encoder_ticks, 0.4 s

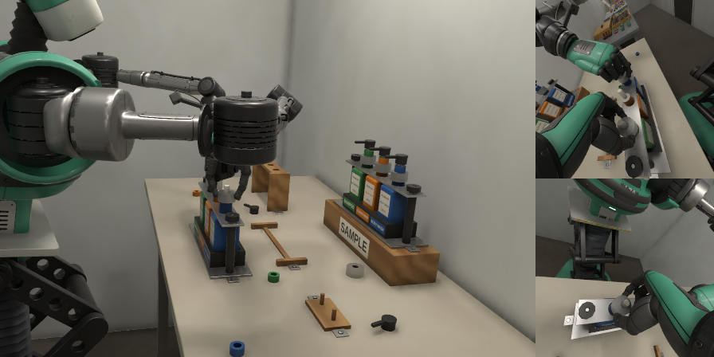R joints 100 36 -91 91 128 -91 -80, 416 -81 959, -7 -10 -99, -74 68 -2, 20, tips 16 23 124, 16 70 125, 6 45 62, -10 43 56, -22 42 51. L joints 102 48 -95 102 121 -61 -40, 448 65 951, -13 -1 -99, -5 100 -1, 19, tips 14 -24 124, 15 -70 125, 6 -45 63, -10 -43 56, -22 -42 51. Torso joints 231. Base. Camera -45 -1045 1293, 48 83 -27, 87 -49 6
3182,2463,1010,3085,3503,1012,1136,20,16,23,124,16,70,125,6,45,62,-10,43,56,-22,42,51,3203,2598,965,3211,3421,1357,1598,19,14,-24,124,15,-70,125,6,-45,63,-10,-43,56,-22,-42,51,231,0,0,2048

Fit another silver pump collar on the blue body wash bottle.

3170,2462,1007,3084,3494,1019,1131,4,17,36,121,17,57,122,6,44,63,-10,44,56,-21,42,51,3202,2598,964,3210,3422,1357,1596,4,15,-36,122,17,-55,121,7,-45,63,-10,-43,56,-22,-41,51,230,0,0,2048
